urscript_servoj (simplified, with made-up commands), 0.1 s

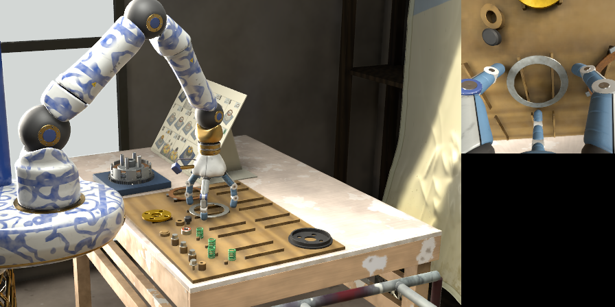R joints -13 40 13 110 -15 32 -33, 461 172 28, 0 0 -100, 36 93 0, 119, tips 0 -68 146, 59 34 147, -59 34 147. Torso joints 531. Base. Camera 144 -1590 708, 20 94 -29, 98 -21 1
servoj([-0.2250, 0.6947, 0.2208, 1.9244, -0.2650, 0.5523, -0.5776])
rq_move(41)
set_thumb([0.000, -0.068, 0.146])
set_index([0.059, 0.034, 0.147])
set_middle([-0.059, 0.034, 0.147])
set_torso([0.531])
set_base([0.000, 0.000, 0.0000])

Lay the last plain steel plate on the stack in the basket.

servoj([-0.2299, 0.7063, 0.2154, 1.9246, -0.2695, 0.5385, -0.5724])
rq_move(40)
set_index([0.058, 0.034, 0.147])
